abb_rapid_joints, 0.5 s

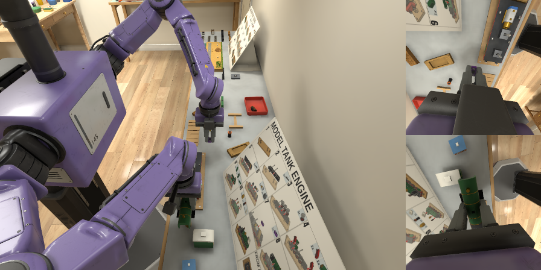R joints 110 52 64 128 -60 -89 8, 386 -155 111, 0 0 -100, -100 -2 0, 32. L joints 131 25 42 113 -43 -63 -10, 441 112 120, 0 -1 -100, -100 -1 0, 12. Torso joints 734. Base. Camera 479 -485 701, -8 72 -69, 100 7 -3
T_ROB_R: MoveAbsJ [109.8,51.6,64.4,127.8,-60.1,-89.0,8.1], vmax, fine, tool0;
T_ROB_R: g_MoveTo 31.6;
T_ROB_L: MoveAbsJ [131.2,24.5,41.8,113.0,-42.8,-63.4,-9.8], vmax, fine, tool0;
T_ROB_L: g_MoveTo 11.6;
Set_torso [734.0];
Set_base [0.0,0.0,0.0];

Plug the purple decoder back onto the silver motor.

T_ROB_R: MoveAbsJ [109.7,51.6,64.4,127.8,-60.2,-88.9,8.1], vmax, fine, tool0;
T_ROB_R: g_MoveTo 21.3;
T_ROB_L: MoveAbsJ [128.4,6.0,50.1,110.7,-40.9,-58.1,4.2], vmax, fine, tool0;
T_ROB_L: g_MoveTo 0.2;
Set_base [0.2,0.0,0.0];
